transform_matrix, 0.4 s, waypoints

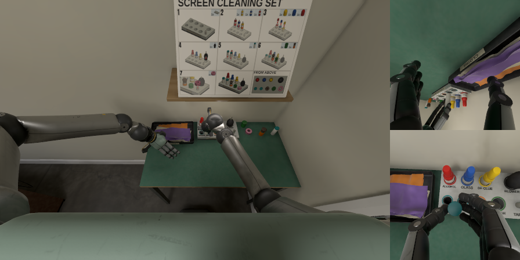R 626 -70 106, 49 6 -87, 13 -99 0, 21, tips 0 -20 145, 23 16 147, 0 18 147, -23 15 147. L 517 150 93, 23 -39 -89, 85 52 -1, 126, tips 0 75 145, 23 -74 147, 0 -74 147, -23 -74 147. Base. Head 0 54. Camera 128 2 784, 58 0 -81, 0 -100 0
right matrix: 0.860 0.127 0.494 0.626 0.111 -0.992 0.062 -0.070 0.498 0.002 -0.867 0.106; gripper: 0.021; thumb: 0.000 -0.020 0.145; index: 0.023 0.016 0.147; middle: 0.000 0.018 0.147; ring: -0.023 0.015 0.147
left matrix: -0.465 0.854 0.232 0.517 0.758 0.520 -0.393 0.150 -0.457 -0.007 -0.890 0.093; gripper: 0.126; thumb: 0.000 0.075 0.145; index: 0.023 -0.074 0.147; middle: 0.000 -0.074 0.147; ring: -0.023 -0.074 0.147
base: 0.000 0.000 0.000
head: 0.001 0.948

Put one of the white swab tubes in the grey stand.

right matrix: 0.857 0.159 0.490 0.638 0.137 -0.987 0.080 -0.046 0.496 -0.002 -0.868 0.102; gripper: 0.006; thumb: 0.000 -0.018 0.145; middle: 0.000 0.016 0.146; ring: -0.023 0.017 0.147
left matrix: -0.463 0.854 0.237 0.518 0.760 0.520 -0.390 0.150 -0.456 0.000 -0.890 0.094; middle: 0.000 -0.073 0.147
